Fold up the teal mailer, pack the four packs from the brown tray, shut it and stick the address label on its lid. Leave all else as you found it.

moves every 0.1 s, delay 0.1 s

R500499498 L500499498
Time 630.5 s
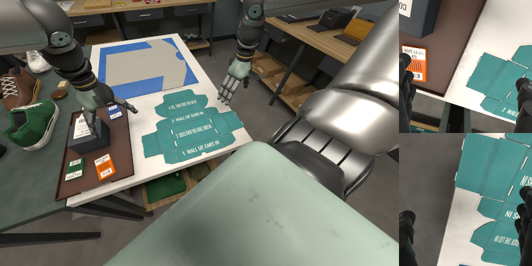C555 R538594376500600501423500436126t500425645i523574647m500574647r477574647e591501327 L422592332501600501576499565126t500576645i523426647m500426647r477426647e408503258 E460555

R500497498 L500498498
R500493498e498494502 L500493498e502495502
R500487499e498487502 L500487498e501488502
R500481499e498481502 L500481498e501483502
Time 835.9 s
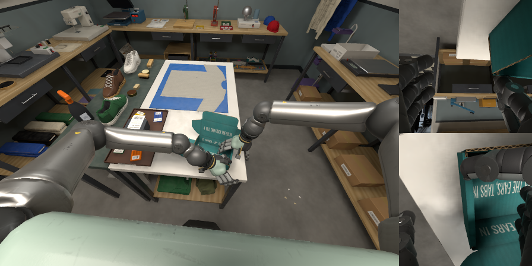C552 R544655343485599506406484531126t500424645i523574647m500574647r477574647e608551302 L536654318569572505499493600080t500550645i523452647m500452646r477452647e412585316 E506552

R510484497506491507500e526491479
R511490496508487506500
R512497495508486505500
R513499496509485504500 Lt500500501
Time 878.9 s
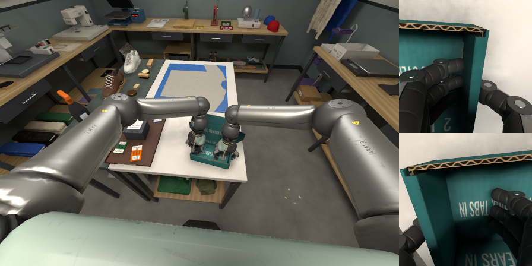C552 R535668346503600499405503531061t500460645i523540647m500539647r477540647e586561312 L492667358489599503405488528004t500512643i523491644m500491644r477491644e440568327 E506552

R503496499i500495500m500495500 L500505499e504495501
R503496500500499500500t500505500i500495500m500495500r500495500 L500504499t500479489i500508497m500508497e505496501
R504497499500499501500t500505500i500495500m500495500r500495500 Le504497500
R505497498t500505500i500495500m500495500r500495500 L499503499
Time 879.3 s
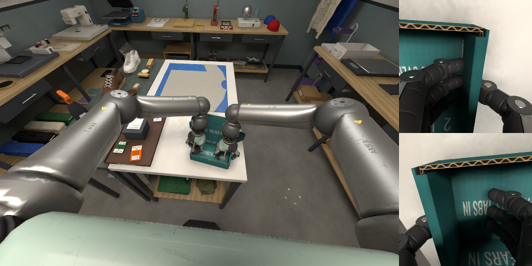C552 R536666345504600499405504530053t500464645i523535647m500535647r477535647e587560311 L492666357489599503405488528004t500513643i523491644m500491644r477491644e441565327 E506552

R506497499501500501500t500505500i500495500m500495500r500495500 L499502499r500507497e505496501
R505498499501500502500t500505500i500495500m500495500r500495500 Lt500480490e505495501
R505498499t500505500i500495500m500495500r500495500
R505498498500499501500t500505500i500495500m500495500r500495500
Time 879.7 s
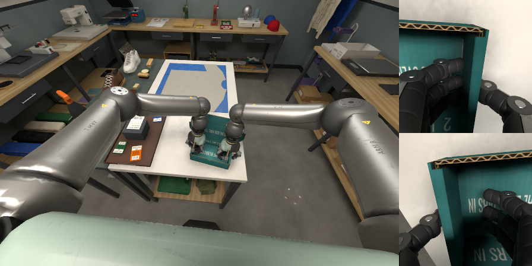C552 R538665344502600499404502530043t500469645i523530647m500529647r477530647e591559310 L492666357489599503405488528004t500513643i523491644m500491644r477491644e441563327 E506552

R504498498500499501500t500505500i500495500m500495500r500495500
R504498499t500505500i500495500m500495500r500495500
R503498499501500501500t500505500i500495500m500495500r500495500
R502499499t500505500i500495500m500495500r500495500 L499502499
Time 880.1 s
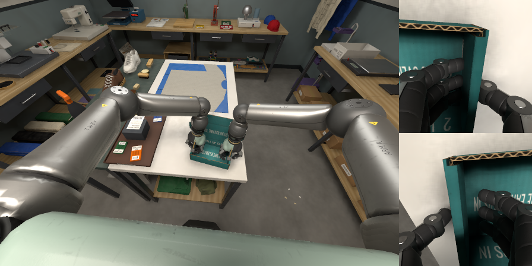C552 R540665344501600499404501529031t500474645i523524647m500524647r477524647e593559309 L492666357489599503405488528004t500513643i523491644m500491644r477491644e441562327 E506552

Rt500505500i500495500m500495500r500495500
Rt500505500i500495500m500495500r500495500
Rt500505500i500495500m500495500r500495500
Rt500505500i500495500m500495500r500495500
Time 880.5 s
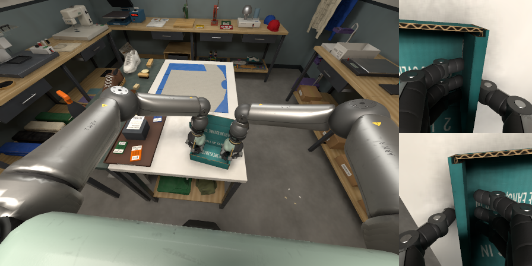C552 R541665344500600500404500529020t500480645i523518647m500518647r477518647e595559308 L492666357489599503405488528004t500513643i523491644m500491644r477491644e441562327 E506552

Rt500505500i500495500m500495500r500495500
Rt500505500i500495500m500495500r500495500
Rt500505500i500495500m500495500r500495500
Rt500499500i500495500m500495500r500495500
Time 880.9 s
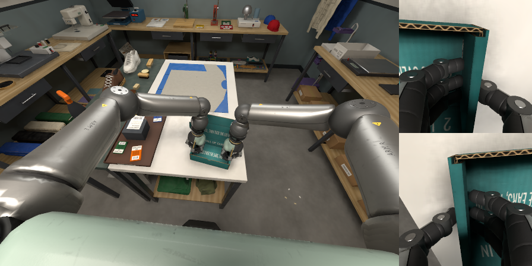C552 R541665344500600500404500529010t500485645i523513647m500512647r477513647e595559308 L492666357489599503405488528004t500513643i523491644m500491644r477491644e441562327 E506552

Rt500499500i500499500m500499500r500495500
Rt500509496i500496498m500496498r500496498
Rt500520491i500492496m500492496r500493496
Rt500526486i500487494m500488494r500489494
Rt500524487
R499497499m500488495r500488495 L500500499
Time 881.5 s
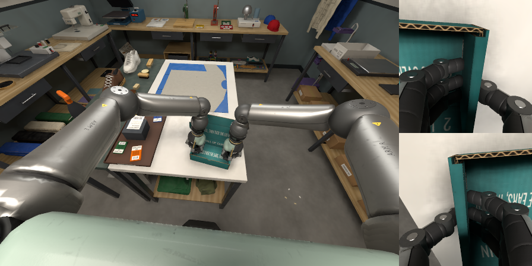C552 R541665344500600500404500529004t500487644i523509646m500509646r477509646e595559308 L492666357489599503405488528004t500513643i523491644m500491644r477491644e441562327 E506552

R500496499t500523488 L500497499
R499495500 L499495499
R498494500500499500500 L498495498501499500500e503493502
R497496501500497500500 L496496497501497500500e502492502
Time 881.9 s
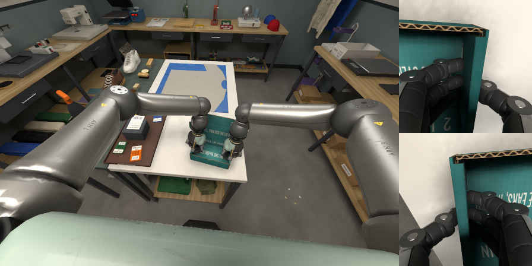C552 R541664344500600500404500529004t500488644i523509646m500509646r477509646e595558308 L492666357489599503405488528004t500513643i523491644m500491644r477491644e441562327 E506552

R496498503500496500500 L495498496500496500500e501495501
R495499504500495500500 L493499495500495500500
R494499505500494500500 L492500494500494501500
R493499506500493500500 L491500494500493501500
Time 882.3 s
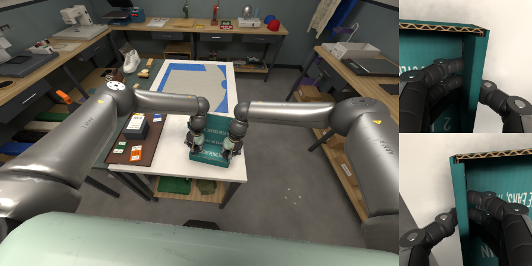C552 R540663345500600500403500525004t500488644i523509646m500509646r477509646e593557309 L490665356489599503404488524004t500513643i523491644m500491645r477491644e439559327 E506552

R493499506500493500500 L491499494500493500500
R494499505500494500500 L492499495500494500500
R494499504500495500500 L493499495500495500500
R496499503500496500500 L495499496501496500500e500498501
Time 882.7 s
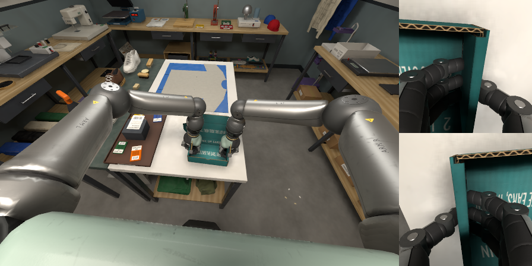C552 R537663348500600500401500515004t500488644i523509646m500509646r477509646e590557310 L487665353488599501402488514004t500513643i523491644m500491645r477491644e436560327 E506552

R498499502501497500500 L497499497e502495501
L499499498500499500500
hold
hold
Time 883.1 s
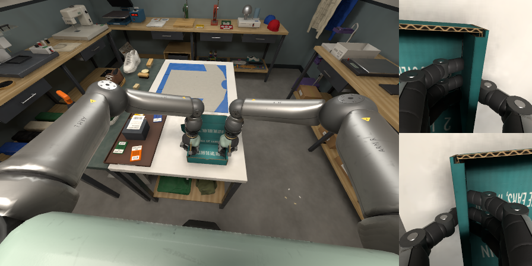C552 R536663349499600500400499509004t500488644i523509646m500509646r477509646e589557310 L485665352488599501401488509004t500513643i523490644m500491645r477491644e435558327 E506552

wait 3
L499500499
L498500499
hold
L499499499
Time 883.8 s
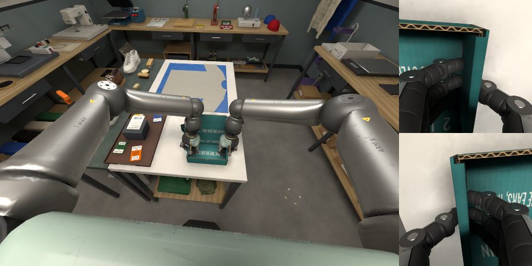C552 R536663349499600500400499509003t500488644i523509646m500509646r477509646e588557310 L485665353489599501401489509004t500512643i523490644m500490645r477491644e434559327 E506552

R500499499500500499500
hold
B500506496
B501518489
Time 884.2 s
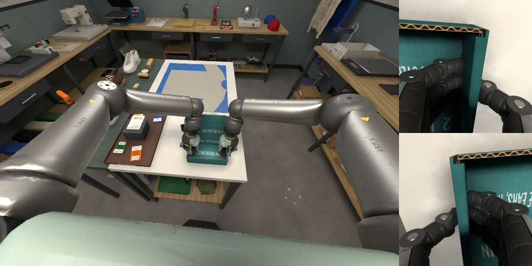C552 R536663349500600500400500509003t500488644i523509646m500509646r477509646e588557311 L485665353489599501401488509004t500512643i523490644m500490645r477491644e434559327 E506552

B502531480
B503542474
B504551468
B505559464
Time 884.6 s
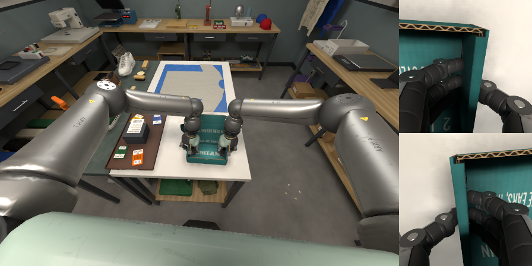C552 R535663350500600500400500509003t500488644i523509646m500509646r477509646e588557312 L484665353488599501401488509004t500512643i523490644m500490645r477491644e434559326 E506552

B506563460
B506563460
B506563459
B505558462
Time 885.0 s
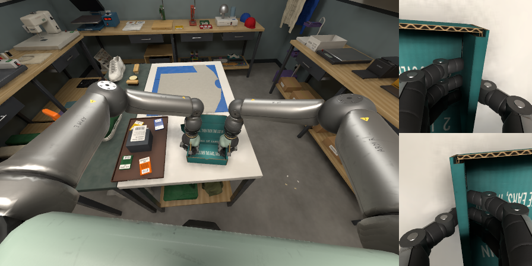C552 R536663350500600500400500509003t500488644i523509646m500509646r477509646e590557312 L485665353489599501401489509004t500512643i523490644m500490645r477491644e436559326 E506552

B504553466
B503545472
B503535478
B502523485
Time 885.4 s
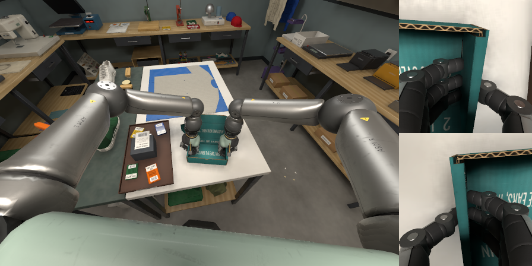C552 R536663349500600500400500509003t500488644i523509646m500509646r477509646e590557311 L485665353489599501401489509004t500512643i523490644m500490645r477490644e437559326 E506552

B501510493
hold
hold
Rt500522489m500487494r500487494
